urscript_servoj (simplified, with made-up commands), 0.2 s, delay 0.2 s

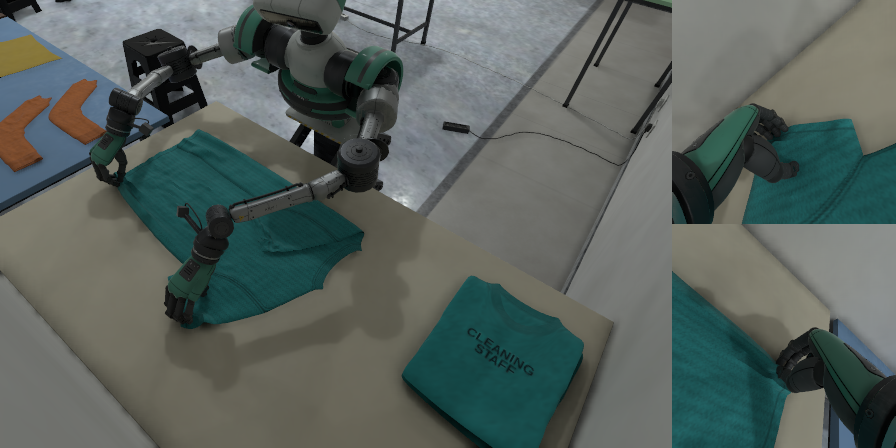R joints 68 52 -49 98 -132 74 -143, 632 -256 28, 0 -1 -100, 100 -1 0, 0, tips 16 46 121, 21 59 125, 4 55 124, -12 52 122, -28 54 109. L joints 98 31 -89 59 65 -52 37, 756 200 16, 3 -1 -100, -100 0 -3, 51, tips 14 -14 124, 21 -80 126, 4 -80 125, -13 -81 121, -28 -82 109. Torso joints 153. Base. Camera 960 727 852, -54 -38 -75, -61 79 5
right: servoj([1.1933, 0.8990, -0.8626, 1.7071, -2.3122, 1.2871, -2.4980])
right: rq_move(255)
right: set_thumb([0.016, 0.046, 0.121])
right: set_index([0.021, 0.059, 0.125])
right: set_middle([0.004, 0.055, 0.124])
right: set_ring([-0.012, 0.052, 0.122])
right: set_little([-0.028, 0.054, 0.109])
left: servoj([1.7160, 0.5418, -1.5523, 1.0374, 1.1328, -0.9116, 0.6395])
left: rq_move(119)
left: set_thumb([0.014, -0.014, 0.124])
left: set_index([0.021, -0.080, 0.126])
left: set_middle([0.004, -0.080, 0.125])
left: set_ring([-0.013, -0.081, 0.121])
left: set_little([-0.028, -0.082, 0.109])
set_torso([0.153])
set_base([0.000, 0.000, 0.0000])

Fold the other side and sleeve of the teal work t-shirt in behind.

right: servoj([1.1955, 0.8962, -0.8632, 1.7030, -2.3123, 1.2877, -2.4998])
right: set_thumb([0.018, 0.067, 0.110])
right: set_index([0.020, 0.042, 0.118])
right: set_middle([0.005, 0.048, 0.121])
left: servoj([1.7056, 0.5533, -1.5538, 1.0548, 1.1205, -0.8935, 0.6571])
left: rq_move(170)
left: set_thumb([0.016, -0.032, 0.122])
left: set_index([0.020, -0.070, 0.124])
left: set_middle([0.004, -0.075, 0.124])
left: set_ring([-0.013, -0.075, 0.121])
left: set_little([-0.028, -0.077, 0.109])
